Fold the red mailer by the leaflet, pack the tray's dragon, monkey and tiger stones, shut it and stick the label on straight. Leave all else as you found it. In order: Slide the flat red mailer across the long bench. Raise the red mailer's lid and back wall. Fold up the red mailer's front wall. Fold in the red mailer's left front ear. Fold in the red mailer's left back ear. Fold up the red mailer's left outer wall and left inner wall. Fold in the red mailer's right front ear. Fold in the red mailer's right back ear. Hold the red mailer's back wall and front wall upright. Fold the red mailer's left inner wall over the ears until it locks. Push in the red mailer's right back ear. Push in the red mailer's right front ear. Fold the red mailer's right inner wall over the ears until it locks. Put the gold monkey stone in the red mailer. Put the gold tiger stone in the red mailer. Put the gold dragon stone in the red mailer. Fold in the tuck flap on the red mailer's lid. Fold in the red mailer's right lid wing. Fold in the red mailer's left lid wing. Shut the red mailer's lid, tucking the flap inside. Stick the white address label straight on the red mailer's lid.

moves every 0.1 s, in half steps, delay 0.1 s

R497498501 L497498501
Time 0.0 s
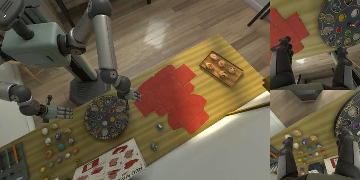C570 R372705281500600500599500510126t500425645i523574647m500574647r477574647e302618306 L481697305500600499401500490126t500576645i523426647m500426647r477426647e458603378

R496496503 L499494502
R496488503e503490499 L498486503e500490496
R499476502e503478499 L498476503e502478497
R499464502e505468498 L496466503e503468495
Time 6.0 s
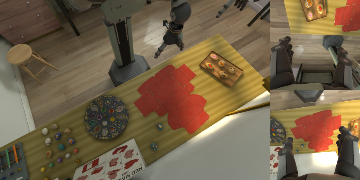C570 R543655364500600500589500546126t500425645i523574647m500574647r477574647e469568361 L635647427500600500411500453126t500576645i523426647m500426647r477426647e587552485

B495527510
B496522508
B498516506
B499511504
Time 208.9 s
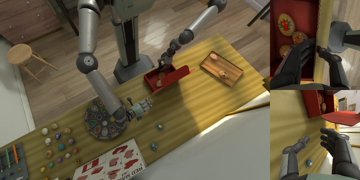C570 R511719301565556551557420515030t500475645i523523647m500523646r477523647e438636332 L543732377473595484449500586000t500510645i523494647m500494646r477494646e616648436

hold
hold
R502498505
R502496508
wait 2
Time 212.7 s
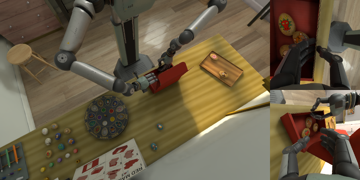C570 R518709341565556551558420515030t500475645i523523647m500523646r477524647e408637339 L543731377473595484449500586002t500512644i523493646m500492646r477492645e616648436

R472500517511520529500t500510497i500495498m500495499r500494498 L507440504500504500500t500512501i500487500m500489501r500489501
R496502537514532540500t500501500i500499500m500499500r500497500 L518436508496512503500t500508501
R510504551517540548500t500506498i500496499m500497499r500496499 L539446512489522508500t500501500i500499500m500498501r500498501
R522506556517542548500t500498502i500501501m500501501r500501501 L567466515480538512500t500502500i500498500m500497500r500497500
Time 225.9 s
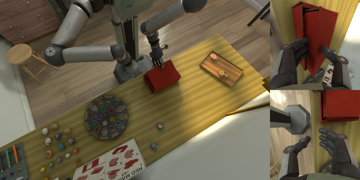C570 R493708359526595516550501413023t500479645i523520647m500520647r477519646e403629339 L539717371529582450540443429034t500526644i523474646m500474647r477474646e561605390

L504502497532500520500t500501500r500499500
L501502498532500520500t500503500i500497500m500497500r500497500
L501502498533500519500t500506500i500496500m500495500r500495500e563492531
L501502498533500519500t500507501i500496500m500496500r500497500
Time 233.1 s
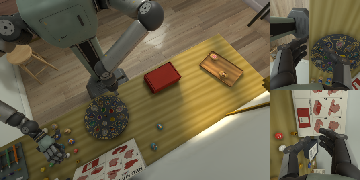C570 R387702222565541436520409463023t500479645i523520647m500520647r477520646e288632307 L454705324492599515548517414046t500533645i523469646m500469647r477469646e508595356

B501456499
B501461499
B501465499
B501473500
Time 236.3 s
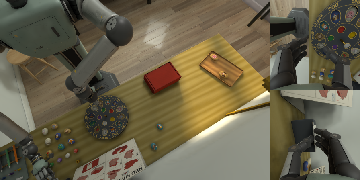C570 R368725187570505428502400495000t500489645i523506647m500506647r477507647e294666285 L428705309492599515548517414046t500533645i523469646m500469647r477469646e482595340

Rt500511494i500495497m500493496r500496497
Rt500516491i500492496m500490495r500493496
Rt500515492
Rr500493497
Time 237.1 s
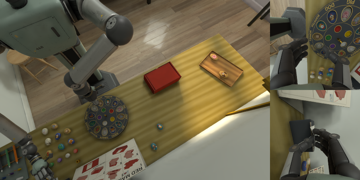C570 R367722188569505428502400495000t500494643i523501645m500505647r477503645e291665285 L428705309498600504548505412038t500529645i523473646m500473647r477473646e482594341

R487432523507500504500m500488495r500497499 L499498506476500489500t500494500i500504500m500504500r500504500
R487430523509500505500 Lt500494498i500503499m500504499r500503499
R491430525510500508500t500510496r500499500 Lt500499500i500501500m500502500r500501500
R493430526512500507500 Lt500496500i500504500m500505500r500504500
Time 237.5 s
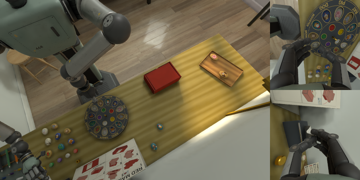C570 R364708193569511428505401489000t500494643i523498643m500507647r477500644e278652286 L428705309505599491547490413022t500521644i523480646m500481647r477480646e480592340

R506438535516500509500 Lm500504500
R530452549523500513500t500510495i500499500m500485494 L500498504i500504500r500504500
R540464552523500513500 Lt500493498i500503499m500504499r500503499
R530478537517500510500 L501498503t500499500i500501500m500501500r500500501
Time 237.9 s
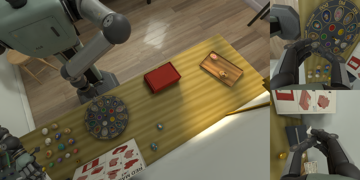C570 R368697201567526430513404476000t500495644i523498643m500507648r477499644e267639289 L428705309504600491547490413015t500518645i523484646m500485647r477484646e481592340

R516490520510500506500 Lt500498500i500501500m500501500r500501500
R507494508t500511495i500499500m500484493r500498500 Lt500501501m500499501
Lm500499500r500501500
hold
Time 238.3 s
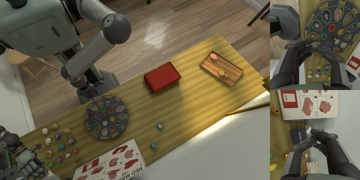C570 R370695205566533432516406469000t500494644i523497643m500507648r477498644e266635289 L428705309504600491547490413013t500516645i523485646m500485647r477485646e480592340

hold
hold
R503498504
R503496504m500483492r500499499 L503500504
R503496504
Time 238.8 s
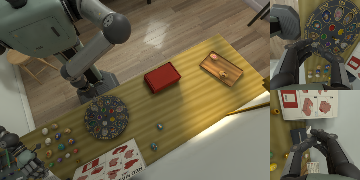C570 R370695205566533432516406470000t500495644i523496643m500507648r477497644e266635289 L428705309504600491547490412014t500516645i523485646m500485646r477485647e480592340

L503500504
hold
hold
hold
B500504500
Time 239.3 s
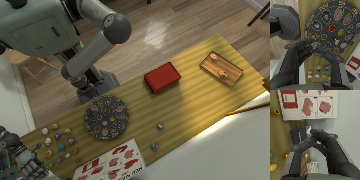C570 R371695205566533432516406470000t500495644i523496643m500507648r477496643e266635289 L428705309504600491547490413014t500516645i523485646m500485646r477485647e481592340

B499510500
B498519500
L506500506498500499500 B498527500
B498534500
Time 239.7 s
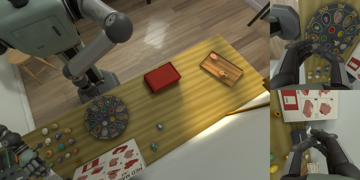C570 R375695208566533432516406469000t500495644i523496643m500507648r477496643e272635293 L432705312505600491547490412014t500516645i523485646m500485646r477485647e487592344

Rt500510495m500482491 L503498504 B497540501
B496547501
B496552500
B496558500
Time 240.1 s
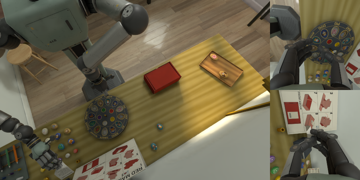C570 R392695218566533433516406470000t500495644i523496643m500507648r477496643e289635304 L448705322505599491547489413014t500516645i523485646m500485646r477485647e504592355

B495562501
B495566501
B495567500
B495570500
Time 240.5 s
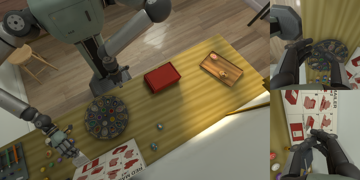C570 R415695233566533433516406470000t500495644i523496643m500507648r477496643e313635319 L472705338505599491548489413014t500516645i523485646m500485646r477485647e528592370

B494571501
B494571501
B494569500
B495567500
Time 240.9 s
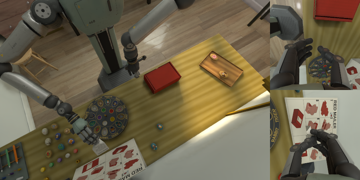C570 R439695248566533433516406470000t500495644i523496643m500507648r477496643e333635331 L495705352505599491548489413014t500516645i523485646m500485646r477485647e547592383

B495565501
B495561501
Rt500509496i500499500m500481491 B496557500
B496552500
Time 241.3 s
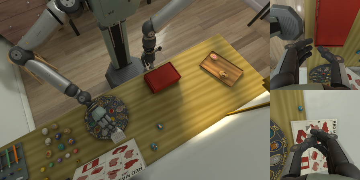C570 R463695263566533433516406470000t500495644i523496643m500507648r477496643e357635347 L520705368505599491548489413014t500516645i523485646m500485646r477485647e571592399

B497545500
B497539501
B498532500
B498526500
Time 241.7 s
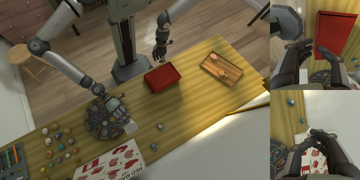C570 R481695275566533433517406470000t500494644i523496643m500506648r477496643e375635358 L537705379505599491548489413014t500516645i523485646m500485646r477485647e589592410

B498518500
B499509501
hold
hold
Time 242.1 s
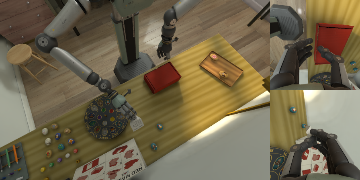C570 R488695279566533433517406470000t500494644i523496643m500506648r477496643e382635362 L544705384505599491548489413014t500516645i523485646m500485646r477485647e596592415

hold
hold
hold
Rm500480490
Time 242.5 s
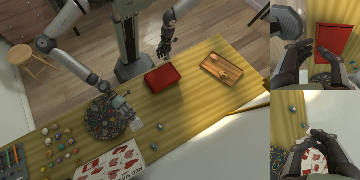C570 R487695278566533433516406470000t500494644i523496643m500506648r477496643e382635362 L544705383505599491548489413014t500516645i523485646m500485646r477485647e596592414

hold
hold
hold
R515496527 L506496476
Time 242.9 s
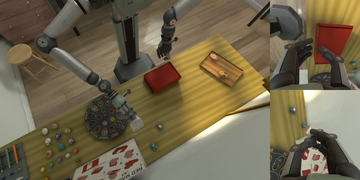C570 R487695279566533433516406470000t500494644i523496643m500506648r477496643e382635362 L544705384505599491548489413014t500516645i523485646m500485646r477485647e596592415

R531496556 L512494445
R544496577 L517492420
R554496592 L521490402
R558496601 L522488391e466504474
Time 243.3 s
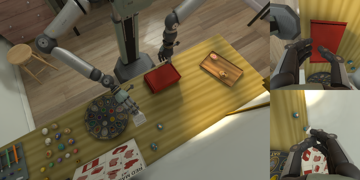C570 R493695289566533433516406470000t500494644i523496643m500506648r477496643e382636362 L546704372505599491548490413014t500516645i523485646m500485646r477485647e594593413

R557496603 L524488392e459506470
R560496607 L521488402e458508472
R561496608 L518492418e460512473
R561494608 L513494448
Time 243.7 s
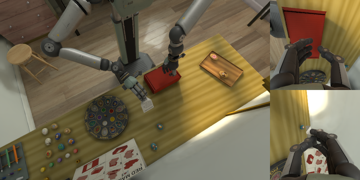C570 R506694311566533433517406470000t500494644i523496643m500506648r477496643e386643361 L551702349505599491548490413014t500516645i523485646m500485646r477485647e586594407

R559496604e561568488 L507496474
R559500608e575586496 L502496492
R555500606498500499500e585600511
R554506608
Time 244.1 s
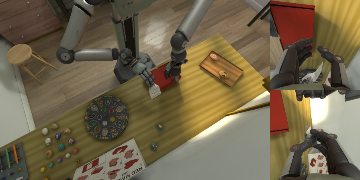C570 R519694333566534433517406469000t500494644i523496643m500506648r477496643e399658359 L553701341505599491548490413014t500516645i523485646m500485646r477485647e582595405

R549510605497500501500e589628570
R539514598e566622599
R526514581e543594604
R516510557e524560580
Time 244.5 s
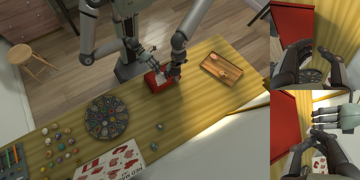C570 R530696355567533434517406470000t500494644i523496643m500506648r477496643e416684373 L553701341505599491548489413014t500516645i523485646m500485646r477485647e582595405

R508506532e512530548
R504502514
hold
hold
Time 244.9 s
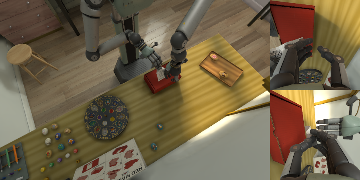C570 R532698364567533433517406470000t500494644i523496643m500506648r477496643e419693385 L553701341505599491548489413014t500516645i523485646m500485646r477485647e582595405

hold
hold
L501498503
hold
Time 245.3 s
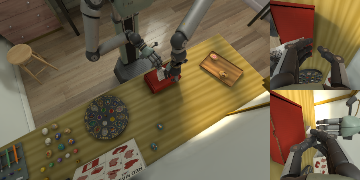C570 R532698363567533433517406470000t500494644i523496643m500506648r477496643e419693385 L553701341505599491548489413014t500516645i523485646m500485646r477485647e582595405

R499500502 L499498502
hold
hold
hold
R507516492497500498500e492498502
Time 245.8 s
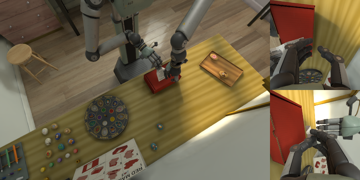C570 R532698363567533433517406470000t500494644i523496643m500506648r477496643e419693385 L553701341505599491548489413014t500516645i523485646m500485646r477485647e582595405

R512536479493500496500e481496505
R511546481493500496500
R506552490 L500500500
R498552503503500502500 L504512497500498500500
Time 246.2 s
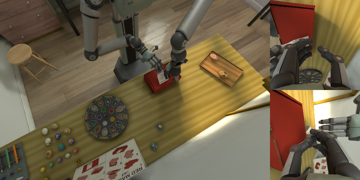C570 R534705360567529432515405474000t500494644i523496643m500506648r477496643e417693386 L553701341505599491548489413014t500516645i523485646m500485646r477485647e582595405

R492548518507500504500 L509528496
R489538524507500504500 L514544492
R490526522507498504500 L515548490
R493512512 L508530493
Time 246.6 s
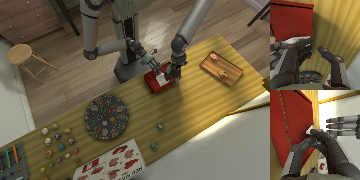C570 R533715362567533433516406470000t500494644i523496643m500506648r477496643e415693388 L554707339505599491549489413014t500516645i523485646m500485646r477485647e582600403

R498502503 L503510499500500500500
L501500503
hold
L498500503
